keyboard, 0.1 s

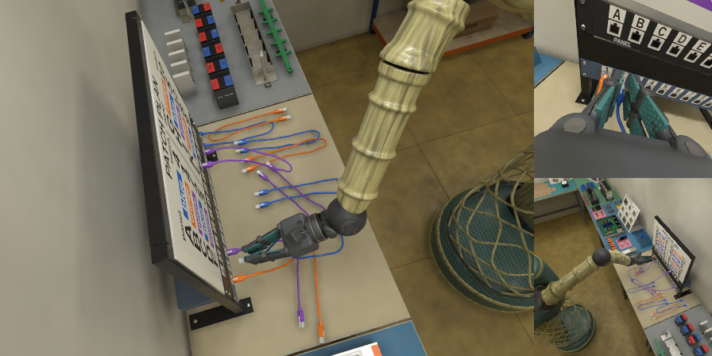R -124 797 219, -92 32 -24, -26 0 97, 12. Base. Camera 1757, -10 88 46, 99 12 0

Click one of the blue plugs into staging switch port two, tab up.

> a2 f2 s1 x12
